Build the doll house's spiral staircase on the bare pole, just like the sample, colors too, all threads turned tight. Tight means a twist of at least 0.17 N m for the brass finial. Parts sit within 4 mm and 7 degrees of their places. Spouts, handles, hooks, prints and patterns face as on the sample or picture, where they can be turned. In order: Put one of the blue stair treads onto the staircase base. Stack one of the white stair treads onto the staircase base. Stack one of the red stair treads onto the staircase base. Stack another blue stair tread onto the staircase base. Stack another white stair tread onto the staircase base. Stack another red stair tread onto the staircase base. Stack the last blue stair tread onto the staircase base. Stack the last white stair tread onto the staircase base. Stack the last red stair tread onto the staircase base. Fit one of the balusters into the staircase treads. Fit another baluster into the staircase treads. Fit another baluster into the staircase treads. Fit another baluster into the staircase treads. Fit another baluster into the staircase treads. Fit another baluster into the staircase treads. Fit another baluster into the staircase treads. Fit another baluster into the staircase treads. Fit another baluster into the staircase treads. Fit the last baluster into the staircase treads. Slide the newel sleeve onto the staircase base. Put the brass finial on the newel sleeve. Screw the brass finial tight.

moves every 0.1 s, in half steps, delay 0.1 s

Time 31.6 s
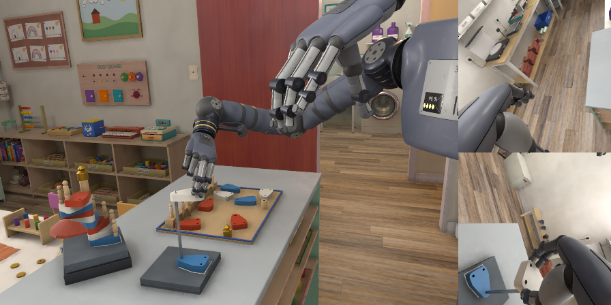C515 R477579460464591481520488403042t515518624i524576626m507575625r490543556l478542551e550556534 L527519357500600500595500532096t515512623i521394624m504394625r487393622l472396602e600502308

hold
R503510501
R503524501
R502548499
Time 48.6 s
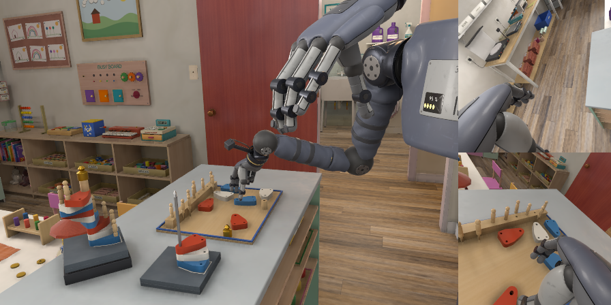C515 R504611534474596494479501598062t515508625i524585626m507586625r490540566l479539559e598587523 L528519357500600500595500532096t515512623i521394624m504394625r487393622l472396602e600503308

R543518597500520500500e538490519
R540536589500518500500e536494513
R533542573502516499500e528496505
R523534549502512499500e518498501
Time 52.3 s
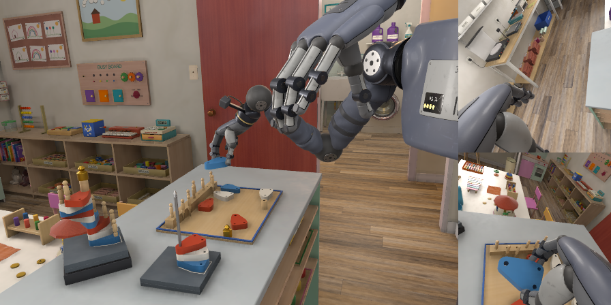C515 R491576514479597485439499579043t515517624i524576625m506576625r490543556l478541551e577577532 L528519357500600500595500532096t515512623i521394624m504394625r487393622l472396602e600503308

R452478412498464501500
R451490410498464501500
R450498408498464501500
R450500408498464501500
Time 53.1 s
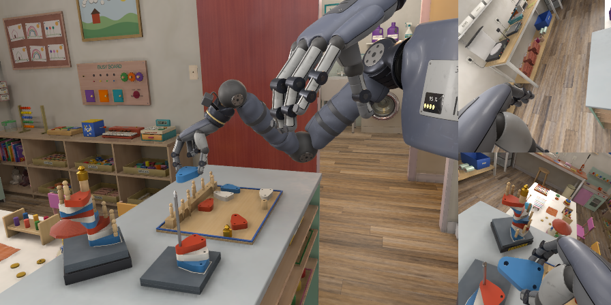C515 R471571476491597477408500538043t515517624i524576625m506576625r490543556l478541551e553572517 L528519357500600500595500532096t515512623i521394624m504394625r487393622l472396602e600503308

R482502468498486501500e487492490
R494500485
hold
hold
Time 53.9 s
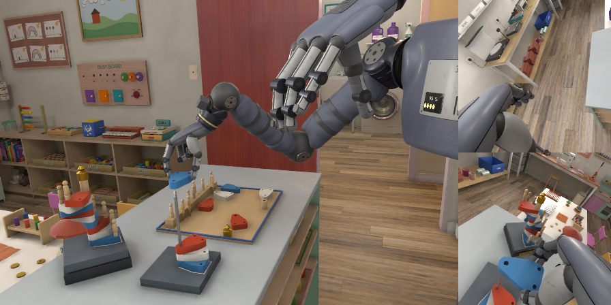C515 R468573469492597475405500532043t516517624i524576625m506576625r490543556l478541551e550571513 L528519357500600500595500532096t515512623i521394624m504394625r487393622l472396602e600502308

R501518502
R501520502
R501520502
R500520500
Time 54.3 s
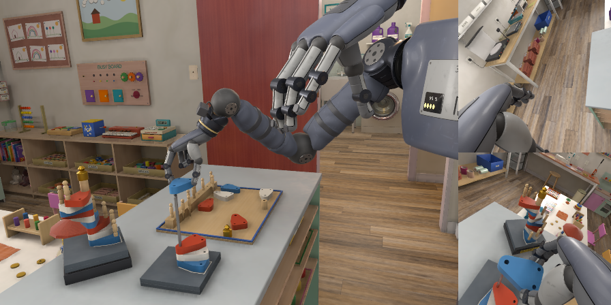C515 R468577469492597475405501532043t516517624i524576625m506575625r490543556l478541551e551572513 L528519357500600500595500532096t515512623i521394624m504394625r487393622l472396602e600502308

R498518501
R501512502
hold
Rt504542484
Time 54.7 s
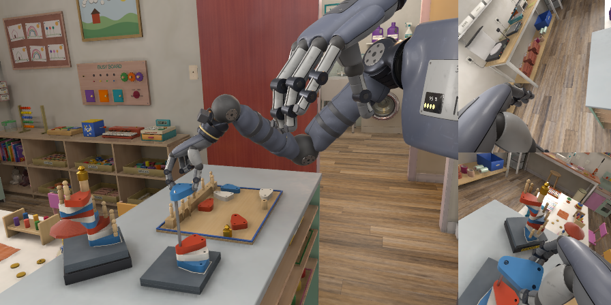C515 R468580469492597475405501532043t516517624i524576625m506575625r490543556l478541551e553573514 L528519357500600500595500532096t515512623i521394624m504394625r487393622l472396602e600502308

hold
R498500501
R498510501
R500524500
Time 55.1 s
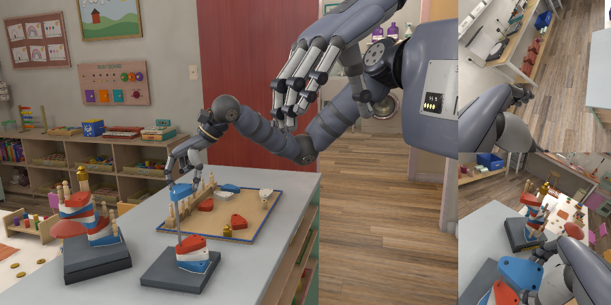C515 R468581469492597475405501532044t516517624i524576625m506575625r490543556l478541551e553573514 L528519357500600500595500532096t515512623i521394624m504394625r487393622l472396602e600502308

R500548500
R500568500
R500580500
R500582500
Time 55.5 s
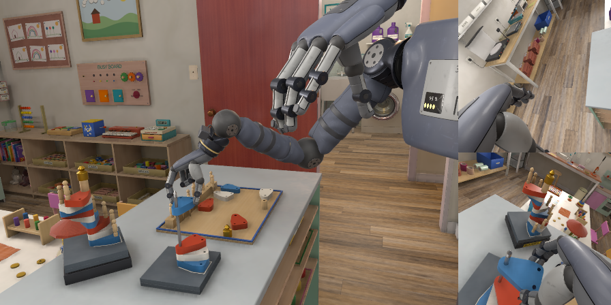C515 R468591469492597475405501532044t515517624i524576625m506575625r490543556l478541551e557576514 L528519357500600500595500532096t515512623i521394624m504394625r487393622l472396602e600502308

R500580500
R500572500
R500554500t503543484i497477494
R500536500t502534490i498483496m500484494e508504503
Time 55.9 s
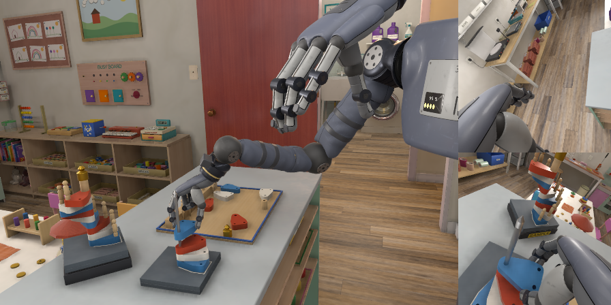C515 R468608469493597475405501532044t515517624i524576625m506575625r490543556l478541551e563580513 L528519357500600500595500532096t515512623i521394624m504394625r487393622l472396602e600502308

R500520500t501512498i500494499m500494498
R501510502t501499500i501501500m500501500
Rt501498500i500502500m500502500
Rt500497500i500503500m500503500
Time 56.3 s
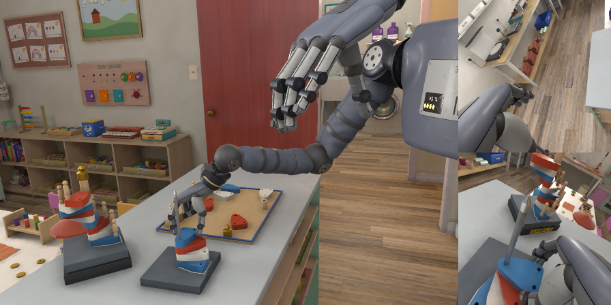C515 R468612469492597475405501532047t515514624i524577625m507576625r490543556l478541551e564580513 L528519357500600500595500532096t515512623i521394624m504394625r487393622l472396602e600503308

Rt500497500i500504500m500504500
Rt500491500i500510500m500509500r500500503l500500503
Rt500494500i500507500m500507500r500499504l500499503
Rt500497500i499503500m500504500r500498507l501498506
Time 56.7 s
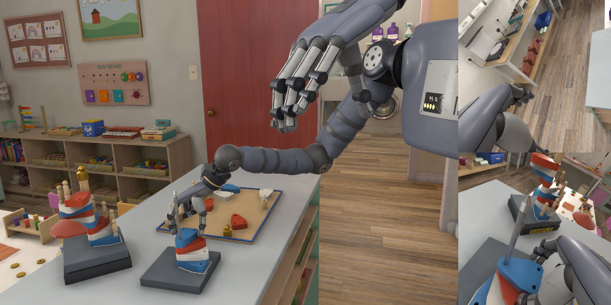C515 R468612469492597475405501533060t515508624i524584625m507583625r490542558l478541553e564580513 L528519357500600500595500532096t515512623i521394624m504394625r487393622l472396602e600503308

R500498500r500499504l500499503
R503488507500504500500t500501500r499501503l500500503
R506474519500510500500r500500502l500500502
R511458537500520500500r500500502
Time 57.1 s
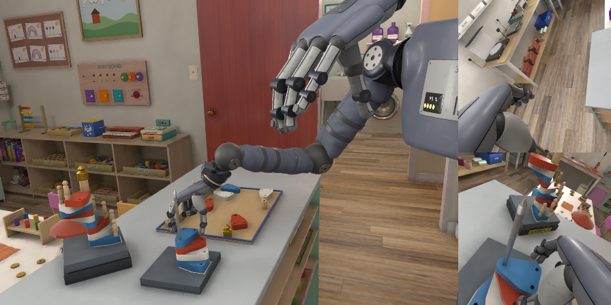C515 R468610470492597475406501534063t515508624i523585625m507585625r490542563l478540557e564580513 L528519357500600500595500532096t515512623i521394624m504394625r487393622l472396602e600503308

R514448553500528500500
R518460564500534500500r500499501l501500501
R519476570500538500500r500499501
R520490572502538499500r500499501
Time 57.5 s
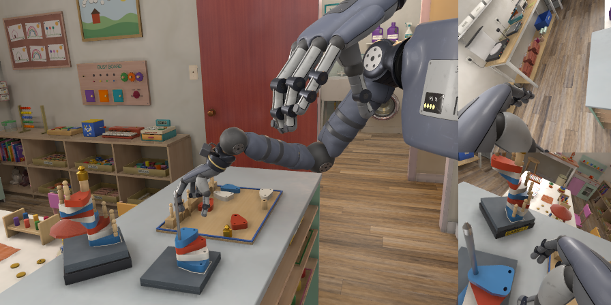C515 R471601484485596478418501557063t515508624i523585625m507585625r490540565l479540559e567581517 L528519357500600500595500532096t515512623i521394624m504394625r487393622l472396602e600503308

R517496571502538499500l500499501
R519500570500538500500
R519502570500538500500
R519502570500538500500e512500512
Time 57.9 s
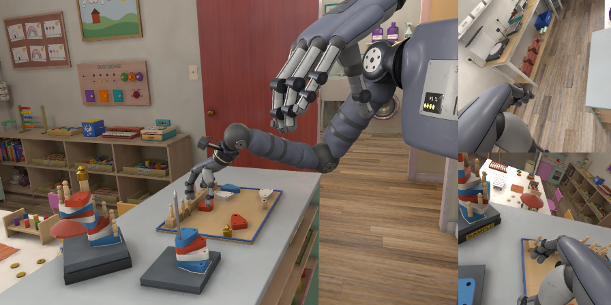C515 R475600497480596482434500575063t515508624i523585625m507585625r490540566l479539560e570582518 L528519357500600500595500532096t515512623i521394624m504394625r487393622l472396602e600503308

R519500570502538499500
R520498572502538499500
R519500570500538500500
R519502570500538500500
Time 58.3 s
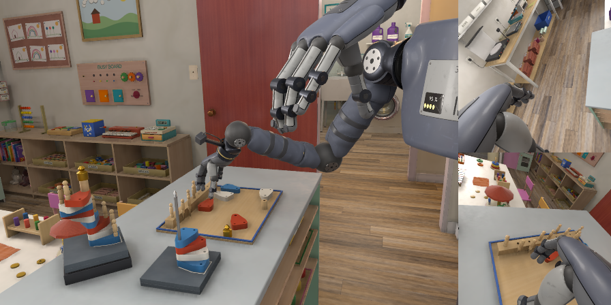C515 R479600513476597489458500591063t515508624i523585625m507585625r490540566l479539560e573582520 L528519357500600500595500532096t515512623i521394624m504394625r487393622l472396602e600503308

R519500570502538499500
R517500571502538499500
R517500571500540500500
R517500571500540500500e494494507
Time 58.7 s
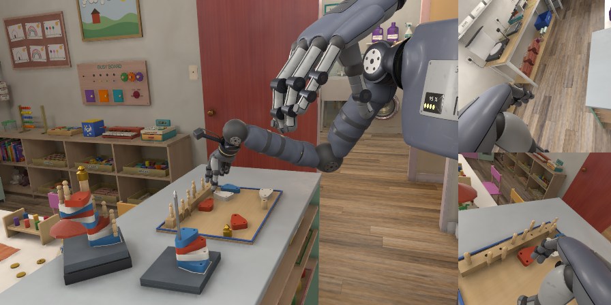C515 R483601529474597496486500599063t515508624i523585625m507585625r490540566l479539560e574582521 L528519357500600500595500532096t515512623i521394624m504394625r487393622l472396602e600503308

R518500568500538500500e491492510
R519498570502538499500
R517500571502538499500
R517506571500538500500
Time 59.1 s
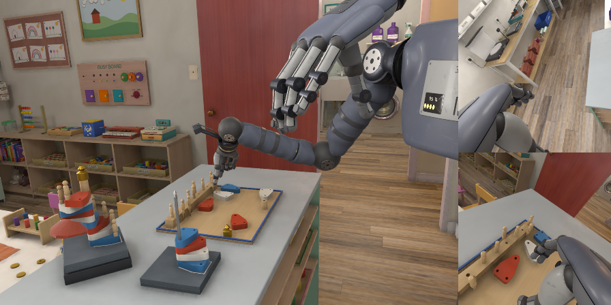C515 R487601544474597504515500599063t515508624i523585625m507585625r490540566l479539560e572581522 L528519357500600500595500532096t515512623i521394624m504394625r487393622l472396602e600503308

R517516571500538500500
R517536571500538500500
R516556569500538500500
R517570565502536499500
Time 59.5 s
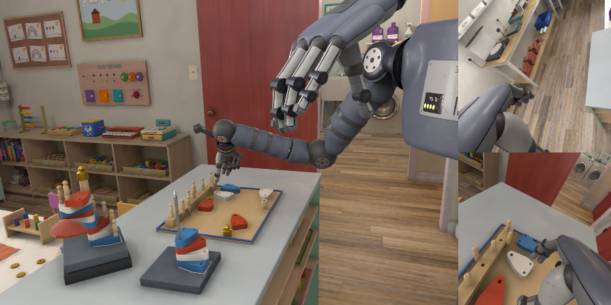C515 R491608562477597511545501589063t515508624i523585625m507585625r490540566l479539560e569579522 L528519357500600500595500532096t515512623i521394624m504394625r487393622l472396602e600503308

R515568557502530499500e486490502
R511552541500522500500e486490504
R506532526500514500500
R503514512
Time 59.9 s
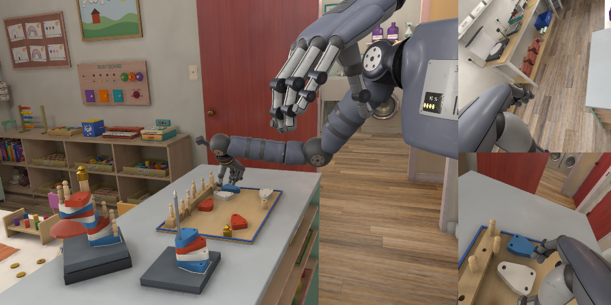C515 R493619571479597515559500581063t515508624i523585625m507585625r490540566l479539560e566578522 L527519357500600500595500532096t515512623i521394624m504394625r487393622l472396602e600502308

hold
hold
hold
R501516502500502500500
R501532502
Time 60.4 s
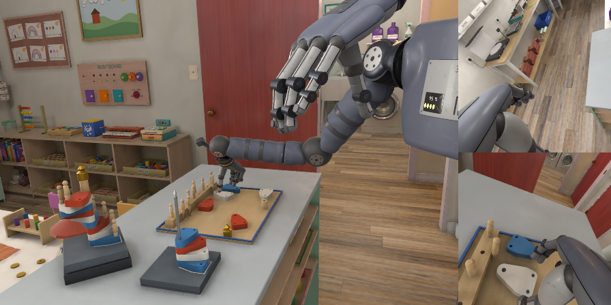C515 R493620572479597515560500580063t515508624i523585625m507585625r490540566l479539560e566577522 L528519357500600500595500532096t515512623i521394624m504394625r487393622l472396602e600503308

R500536500
R500532500t500505500i500496500m500496500
R500524500t500512500i500488500m500488500
R500516500t500512500i500488500m500488500
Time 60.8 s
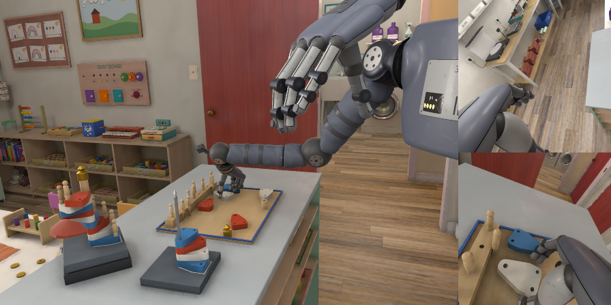C515 R493627572480597515561500579061t515509624i523584625m507585625r490540566l479539560e565578521 L528519357500600500595500532096t515512623i521394624m504394625r487393622l472396602e600502308

R500508500t500511500i500488500m500488500
Rt500506499i500497499m500497499
Rt501524495i499490498m499491497r500501498l501501498
Rt503540487i498482495m499483493r500500497l501500497
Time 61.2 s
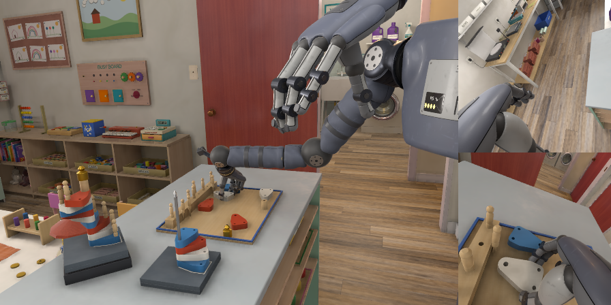C515 R493629572479597516561500579046t515515625i524576626m507576626r490540566l479539560e565578521 L528519357500600500595500532096t515512623i521394624m504394625r487393622l472396602e600502308

R499502498t504543485i498479495m499480493l501500497
R500492500t504544484i498476494m499478492r500500497l501500497
R499476498500498500500r500500497
R499450492504494505500t504543484r500500497l500500498
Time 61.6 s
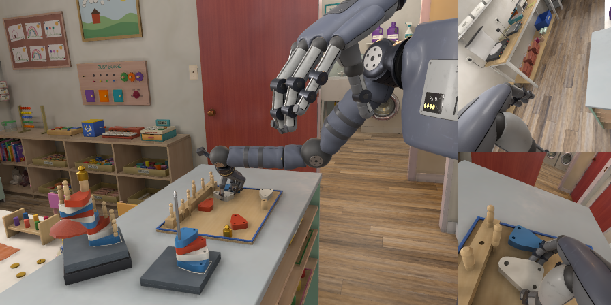C515 R493628572480597516561500579044t515517624i524576625m506576625r490540562l479539556e565578521 L528519357500600500595500532096t515512623i521394624m504394625r487393622l472396602e600503308

R494428481506486508500r500500497l500500498
R489414468507478510500e532510515
R483406459507470512500t505543484r500501497l500501498
R479406455507466510500
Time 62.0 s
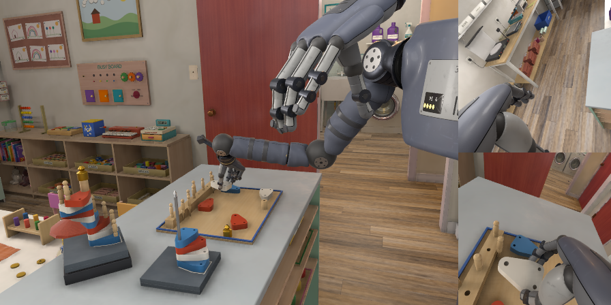C515 R491614568473595517553500585044t515517624i524576625m506576625r491540559l479539554e570580522 L528519357500600500595500532096t515512623i521394624m504394625r487393622l472396602e600503308

R475406456504464509500
R472408455502464506500r499501499l500501499
R469406457502464506500e487482521
R467406458500464504500e479476522
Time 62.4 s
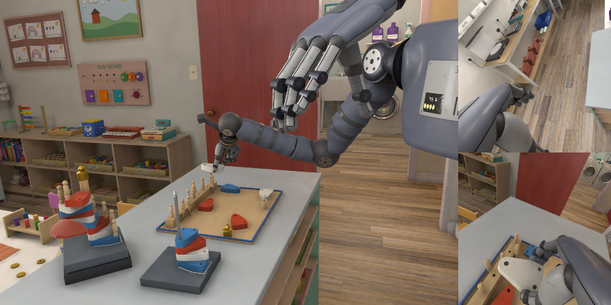C515 R486594558463592512529500596044t515517624i524576625m506576625r490541557l479540552e572579525 L528519357500600500595500532096t515512623i521394624m504394625r487393622l472396602e600503308

R469412457499462503500r500501499l500501499e474474520
R468428455500462500500
R468446455500462500500
R470470454499462498500
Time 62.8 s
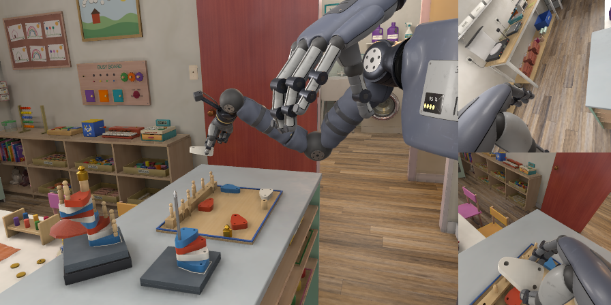C515 R479576548460591501502499600044t515517624i524576625m506576625r490542556l478542551e567574529 L528519357500600500595500532096t515512623i521394624m504394625r487393622l472396602e600503308

R472488453499462498500
R472496453499462498500
R472500453499462498500
R473500453501462497500
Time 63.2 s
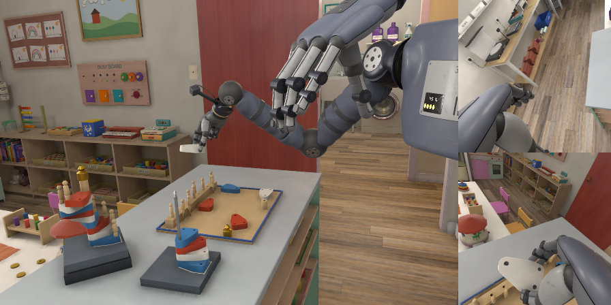C515 R472572538462592490474500597044t515517624i524576625m506576625r490542556l478542551e564572530 L528519357500600500595500532096t515512623i521394624m504394625r487393622l472396602e600503308

R473500451501462497500
R474498450501462497500e489488505
R476500449503462497500
R476500449503464497500
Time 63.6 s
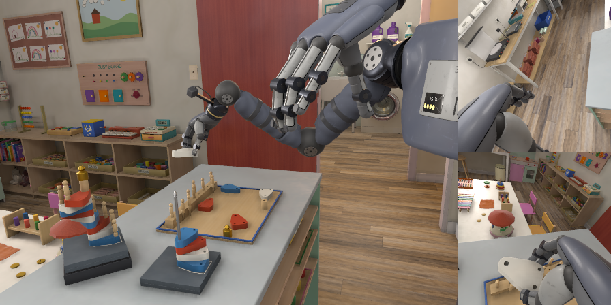C515 R467572527469593481448500585044t515517624i524576625m506576625r490542556l478542551e562571530 L528519357500600500595500532096t515512623i521394624m504394625r487393622l472396602e600503308

R477498447501464497500
R479498446501462497500
R482500447503462497500
R484500446504462498500
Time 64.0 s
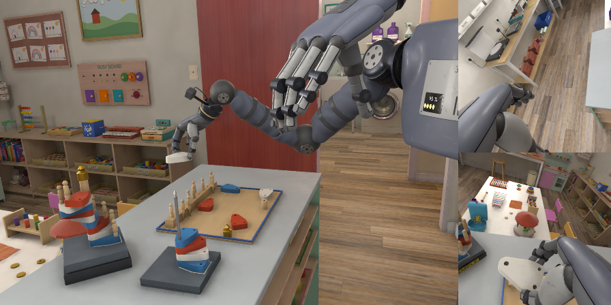C515 R462572515478594475426500568044t515517624i524576625m506576625r490542556l478542551e558568529 L528519357500600500595500532096t515512623i521394624m504394625r487393622l472396602e600503308

R486498445504462498500
R488498442504462498500
R489498439504462498500
R491500439502462499500
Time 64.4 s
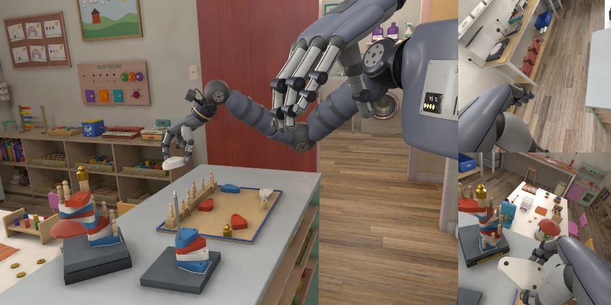C515 R459572503487596473410500544044t515517624i524576625m506576625r490542556l478542551e554566527 L528519357500600500595500532096t515512623i521394624m504394625r487393622l472396602e600503308

R496500439502462499500
R499500437502464499500
R501498436503464501500
R504498433503462501500
